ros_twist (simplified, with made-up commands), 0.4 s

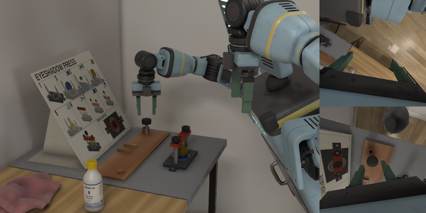R 502 -457 108, 0 0 -100, -100 -6 0, 48. L 284 231 370, 0 0 -100, 0 100 0, 110. Base. Camera 519 1249 693, -4 -95 -31, -100 4 -1

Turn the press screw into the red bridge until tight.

right_twist: {linear: {x: 0.001, y: -0.002, z: -0.017}, angular: {x: 0.00, y: 0.01, z: 0.01}}
right_gripper: {position: 0.048}
left_twist: {linear: {x: 0.000, y: 0.000, z: 0.000}, angular: {x: 0.00, y: 0.00, z: 0.00}}
left_gripper: {position: 0.110}
cmd_vel: {linear: {x: 0.000, y: 0.000}, angular: {z: 0.000}}
